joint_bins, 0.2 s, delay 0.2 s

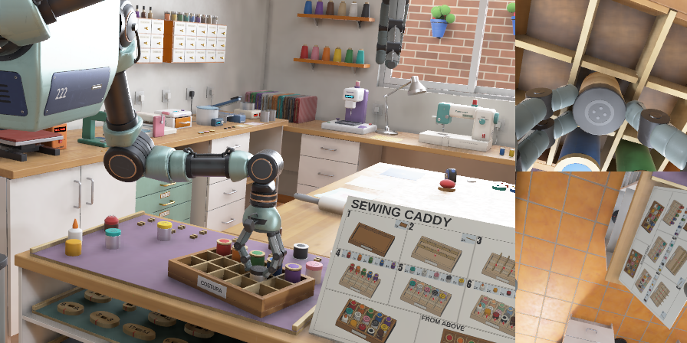R joints 108 -22 8 7 -114 -66, 624 3 1413, 0 0 -100, 0 100 0, 126, tips 0 -75 146, 12 74 147, -12 74 147. L joints -4 25 102 25 -96 -12, 403 355 914, 1 -1 -100, -95 30 -1, 34, tips 0 26 145, 12 -25 146, -12 -25 147. Torso joints 882. Base. Camera 581 -1020 1436, -14 97 -21, 98 16 7

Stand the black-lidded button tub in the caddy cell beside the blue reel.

128 128 128 128 128 128 255 128 128 128 128 128 128 128 128 128 128 128 128 128 128 128 86 128 129 128 128 127 128 128 127 128 128 128 128 128
